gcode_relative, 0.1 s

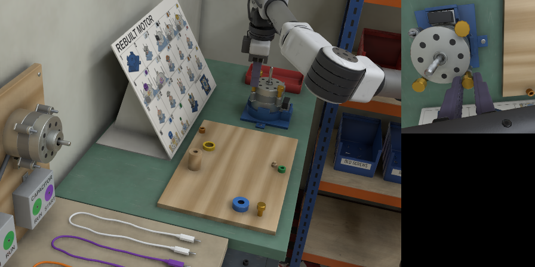R 677 -113 115, 0 0 -100, -3 100 0, 16. Camera 636 1193 737, 11 -84 -53, -98 -18 8

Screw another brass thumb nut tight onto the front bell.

G91 G1 X0.0 Y-0.1 Z0.0 A0.0 B0.0 C-12.9 S11.6
